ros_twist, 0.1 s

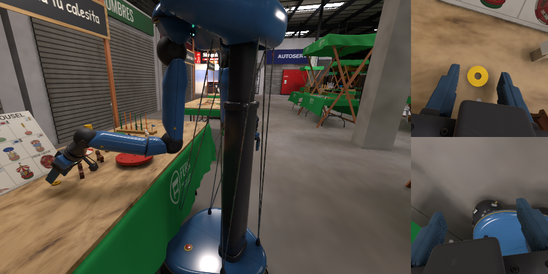R 42 -563 675, 0 0 -100, -98 18 0, 94. L 394 568 801, 59 34 -73, 50 -87 0, 52. Base. Camera -483 771 1168, 56 -78 -28, -81 -59 1

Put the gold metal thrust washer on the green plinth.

right_twist: {linear: {x: 0.000, y: 0.000, z: 0.000}, angular: {x: 0.00, y: 0.00, z: 0.00}}
right_gripper: {position: 0.094}
left_twist: {linear: {x: 0.036, y: 0.014, z: -0.046}, angular: {x: 0.00, y: 0.00, z: 0.00}}
left_gripper: {position: 0.052}
cmd_vel: {linear: {x: 0.000, y: 0.000}, angular: {z: 0.00}}
